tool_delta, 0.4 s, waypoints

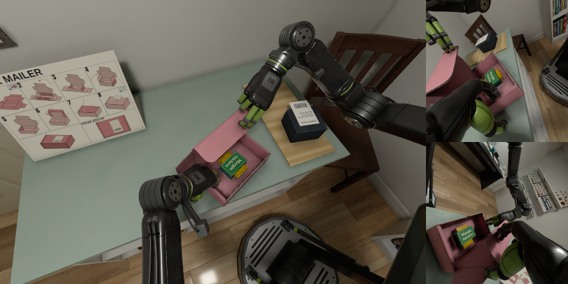R 101 454 351, -40 92 3, -33 -11 -94, 67, tips 14 4 124, 24 88 126, 6 86 125, -10 41 66, -21 39 60. L -26 583 157, -4 100 -1, -71 -4 -70, 52, tips 15 -14 124, 24 -81 126, 6 -80 125, -10 -40 66, -21 -39 60. Base. Camera 1471, 0 87 49, 100 0 0

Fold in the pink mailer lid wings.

R503494496527501506513t500494500i501510499m500509500r500500500l500500500 L502502515496502499507t500500500i500500499m499485504r500500499l500500500 B500500500
